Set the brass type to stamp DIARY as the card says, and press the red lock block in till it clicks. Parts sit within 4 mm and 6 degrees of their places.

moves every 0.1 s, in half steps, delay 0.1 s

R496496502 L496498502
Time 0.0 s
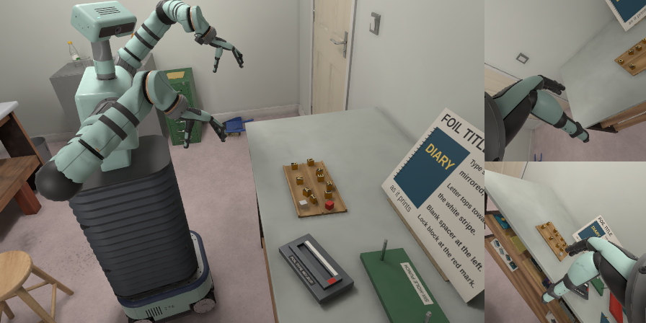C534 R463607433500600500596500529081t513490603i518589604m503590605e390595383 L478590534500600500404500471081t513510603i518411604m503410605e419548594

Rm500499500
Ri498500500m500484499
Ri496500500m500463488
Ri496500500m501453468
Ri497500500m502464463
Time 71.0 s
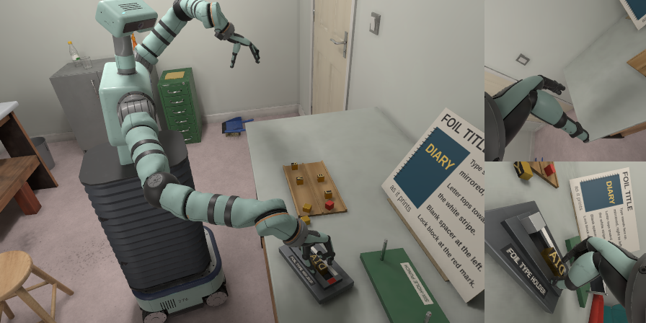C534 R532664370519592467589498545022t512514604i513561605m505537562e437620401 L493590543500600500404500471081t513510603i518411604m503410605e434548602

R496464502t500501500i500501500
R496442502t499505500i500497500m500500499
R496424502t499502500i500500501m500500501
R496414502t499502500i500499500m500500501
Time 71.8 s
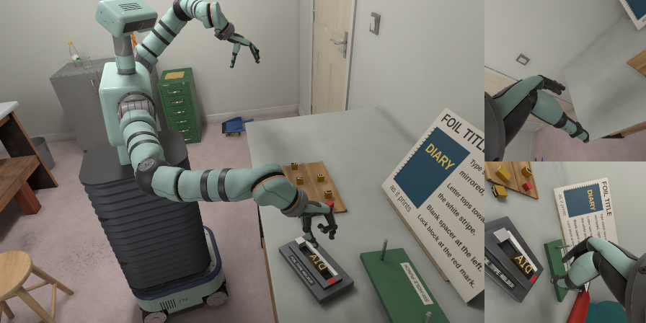C534 R532639370519592467589498545018t513517605i513561605m505536563e436607398 L493590543500600500404500471081t513510603i518411604m503410605e434548602

R496462502
hold
R496492502
hold
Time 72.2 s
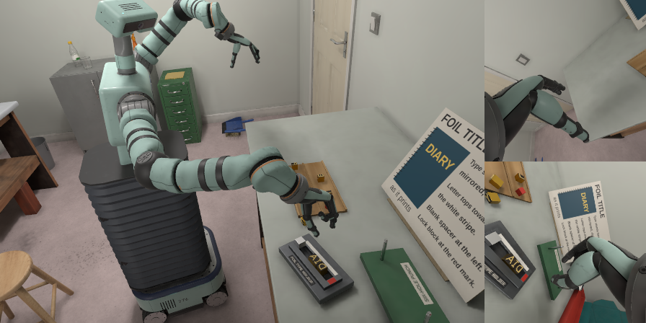C534 R532632370519592467590498545018t512518605i513561605m505536563e437603398 L493590543500600500404500471081t513510603i518411604m503410605e434548602

hold
R497494504 L496494502
R496482502e505492502 L495484503e494482492
R494466501e506482504 L494468501e486462489
R492454502e506474504 L494454501499500498500e485450487
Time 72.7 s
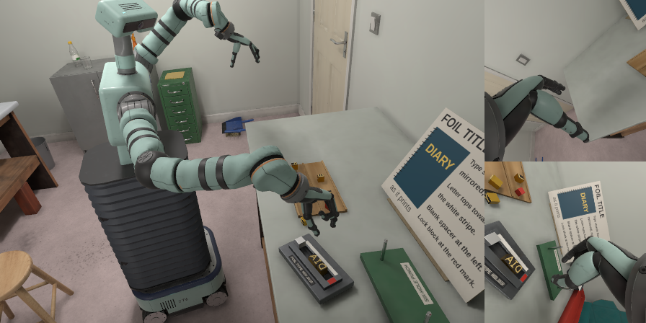C534 R532631370519592467590497545018t512518605i513561605m505536563e437602398 L493589543500600500404500471081t513510603i518411604m503410605e433546602

R492446502e507466506 L494446501e485448487
R495444503502500499500e510462506 L495442503e487450486
R497452504e510466506 L497452504e490458489
R499458503e508468507 L501460502e495462489
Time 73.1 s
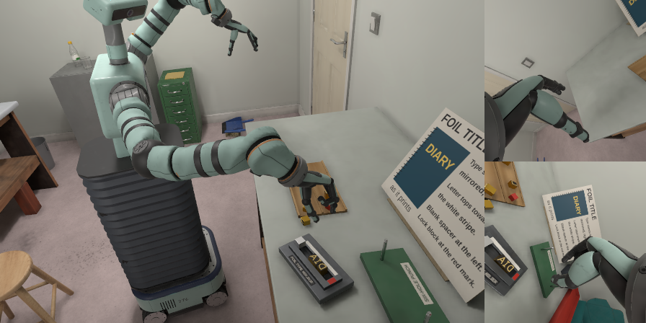C534 R532619370519593468589497544018t512518605i513561605m505536563e438595399 L492577542500600500404500471081t513510603i518411604m503410605e429534600

R499458503e507466506 L501460502e495462489
R499460503e505468506 L499464503e496462491
R496460502e507468506 L496462502e496462491
R496460502498500501500e507466506 L496460502e496462491
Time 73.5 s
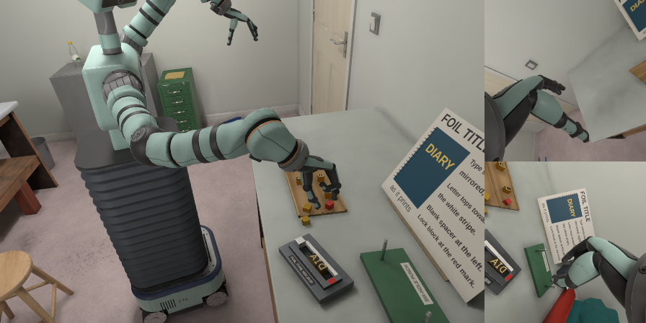C534 R532611370519593468589497544018t512518605i513561605m505536563e439587400 L493569543500600500404500471081t513510603i518411604m503410605e427525598

R496462502e508468507 L497464504e498466492
R497466504e507472506 L499468503500500500500e501468493
R497476504e505478506 L499478503e502472495
Le503486496
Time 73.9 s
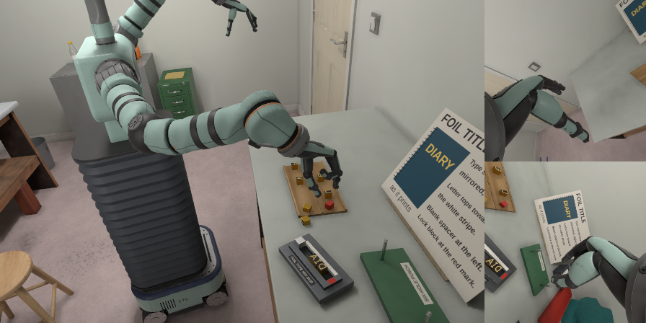C534 R532603370519593467589497545018t512518605i513561605m505536563e440580401 L493561543500600500404500471081t513510603i518411604m503410605e426517597

hold
hold
hold
L496494502
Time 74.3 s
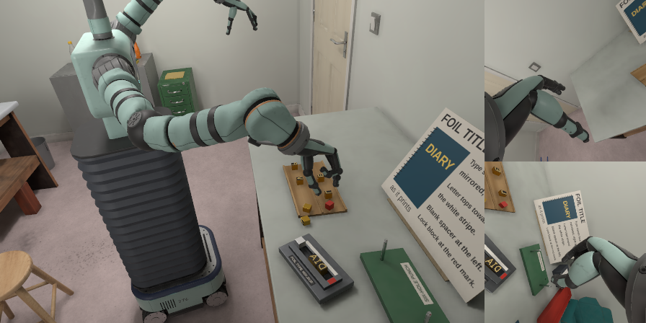C534 R532603370519593467589498545018t512518605i513561605m505536563e440578401 L493561543500600500404500471081t513510603i518411604m503410605e426515597

B500499500
R496494502 B502493499
B505484497
B509473496
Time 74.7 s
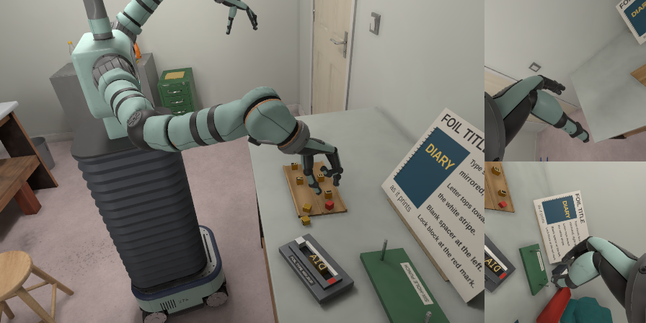C534 R532602370519592467590497544018t512518605i513561605m505536563e441578400 L493560542500600500404500471081t513510603i518411604m503410605e427515596

B512463495
B514454493
B516448492
B517444492
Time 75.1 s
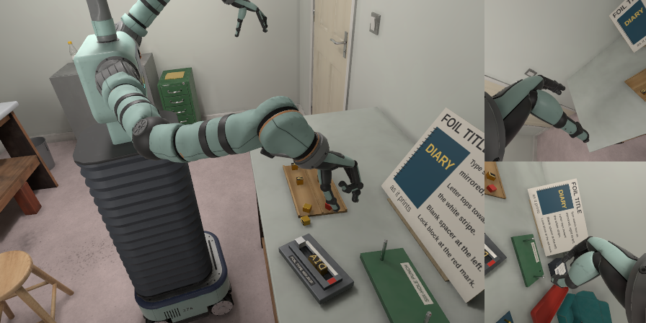C534 R539602354518592467590498543018t512518605i513561605m505536563e448578386 L503561527500600500404500473081t513510603i518411604m503410605e437515581

B517441492
B518441491
B517444491
B516448492
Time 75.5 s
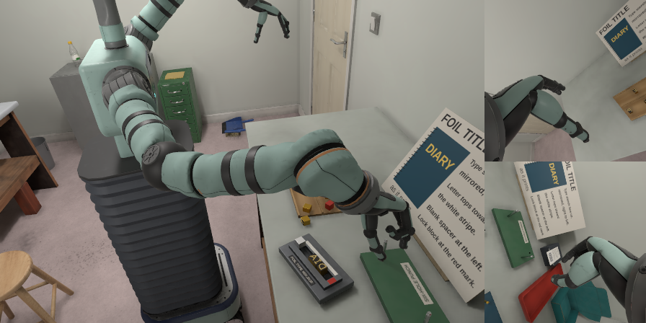C534 R550602326517593467591497541018t512518605i513561605m505536563e459578361 L518561500500600500403500475081t513510603i518411604m503410605e453515558

B514455494
B511463495
B508472496
B505483497
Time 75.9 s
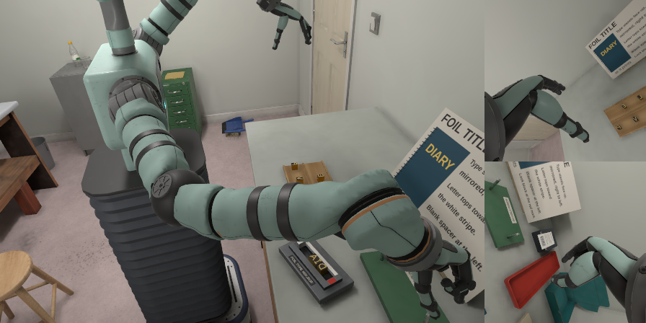C534 R558603304516593466592498539018t512518605i513561605m505536563e467578342 L530561479500600501403500477081t513510603i518411604m503410605e465515539

B502493499
hold
hold
hold
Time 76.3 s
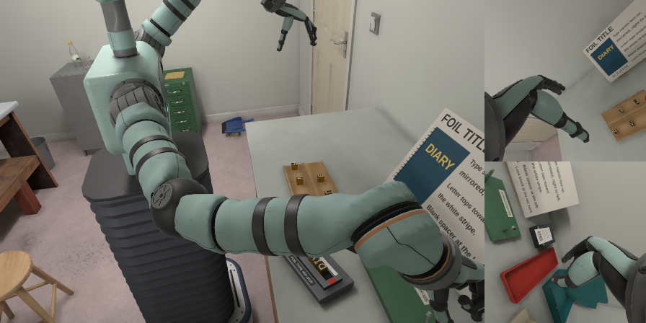C534 R559602300517593466592497538018t512518605i513561605m505536563e468578337 L531560475500600500402500478081t513510603i518411604m503410605e468515535

hold
hold
hold
hold
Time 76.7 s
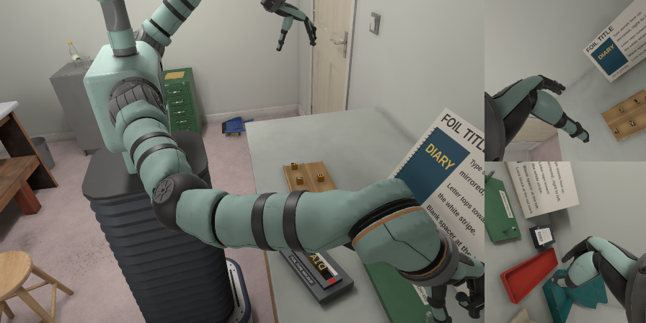C534 R559602300516593466592498538018t512518605i513561605m505536563e469578338 L532561475500600500402500478081t513510603i518411604m503410605e468515534

hold
hold
R489504518497500499500t500502500i500498500
R485516534496500497500t500504499i500496499m500500499
